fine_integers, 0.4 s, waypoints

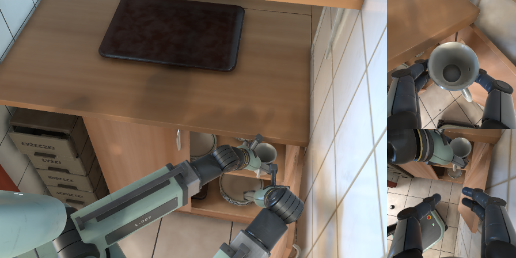R 543 34 932, 30 47 -83, 84 -54 0, 40, tips 0 -29 145, 12 28 146, -12 28 147. L 665 166 829, 70 7 -71, 10 -100 0, 61, tips 0 42 145, 12 -37 146, -12 -35 147. Camera 90 -291 1945, 33 49 -81, 82 -57 -1
54334,3377,93246,-24296,-13232,-7416,3962,0,-2890,14546,1152,2792,14634,-1151,2771,14653,66461,16642,82942,-28658,-1409,-11845,6073,0,4195,14517,1151,-3676,14646,-1152,-3500,14656

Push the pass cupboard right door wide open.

54326,3374,93247,-24293,-13232,-7418,3978,0,-2888,14540,1152,2805,14628,-1151,2768,14644,69316,18192,66959,-28993,-141,-12001,4604,0,1914,14109,1151,-1850,14324,-1152,-1576,14315
